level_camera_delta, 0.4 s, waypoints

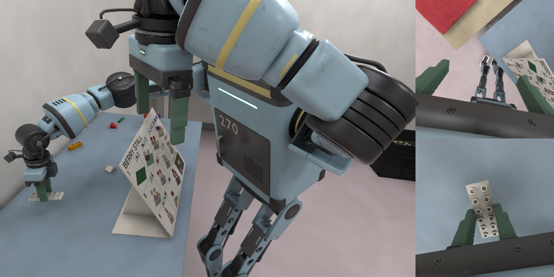R -476 617 672, -1 100 -1, -18 1 98, 31. L -62 181 386, 0 100 0, -59 0 81, 110. Base. Camera 681, 5 47 88, 100 -9 0

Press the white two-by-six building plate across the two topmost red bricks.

R501500500500500500470 L501499501500500500500 B463457379
